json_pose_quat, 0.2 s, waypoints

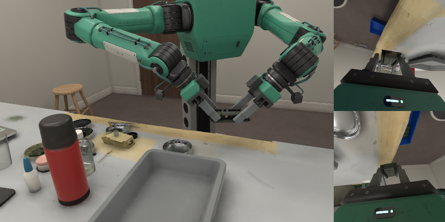R 582 -323 836, 29 58 -76, -89 46 1, 45. L 611 -268 832, -33 -62 -72, 89 -46 0, 61. Camera 1147 -675 1122, -87 32 -38, 36 93 -6
{"right": {"position": [0.582, -0.323, 0.836], "rotation": [0.292, -0.484, 0.805, 0.182], "gripper": 0.045}, "left": {"position": [0.611, -0.268, 0.832], "rotation": [0.195, 0.792, 0.480, -0.323], "gripper": 0.061}}

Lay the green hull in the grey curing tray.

{"right": {"gripper": 0.039}, "left": {"rotation": [0.195, 0.793, 0.479, -0.323], "gripper": 0.064}}
